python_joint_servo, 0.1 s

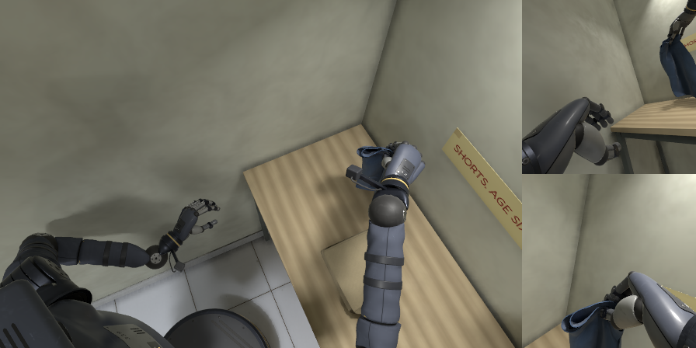R joints 63 28 -44 73 32 -41 51, 800 -168 1143, 53 40 -75, 85 -19 50, 0, tips 15 36 125, 21 51 126, 3 49 126, -12 47 122, -28 49 109. L joints -3 49 -53 107 -84 -51 144, 458 205 850, 76 -30 -57, -64 -24 -73, 36, tips 15 -21 124, 21 -72 126, 4 -72 125, -13 -73 122, -28 -75 109. Torso joints 753. Base. Camera 287 -238 1916, 32 34 -89, 60 -79 -9
right.servo_j([1.106, 0.488, -0.777, 1.270, 0.556, -0.714, 0.887])
right.gripper.move(0.000)
right.move_thumb(0.015, 0.036, 0.125)
right.move_index(0.021, 0.051, 0.126)
right.move_middle(0.003, 0.049, 0.126)
right.move_ring(-0.012, 0.047, 0.122)
right.move_little(-0.028, 0.049, 0.109)
left.servo_j([-0.061, 0.859, -0.918, 1.869, -1.464, -0.887, 2.512])
left.gripper.move(0.036)
left.move_thumb(0.015, -0.021, 0.124)
left.move_index(0.021, -0.072, 0.126)
left.move_middle(0.004, -0.072, 0.125)
left.move_ring(-0.013, -0.073, 0.122)
left.move_little(-0.028, -0.075, 0.109)
torso.move(0.753)
base.move(0.000, 0.000, 0.000)

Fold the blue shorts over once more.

right.servo_j([1.107, 0.487, -0.776, 1.261, 0.557, -0.709, 0.883])
right.move_thumb(0.020, 0.074, 0.106)
right.move_index(0.019, 0.029, 0.115)
right.move_middle(0.005, 0.038, 0.120)
left.move_index(0.021, -0.073, 0.125)
left.move_middle(0.004, -0.073, 0.126)
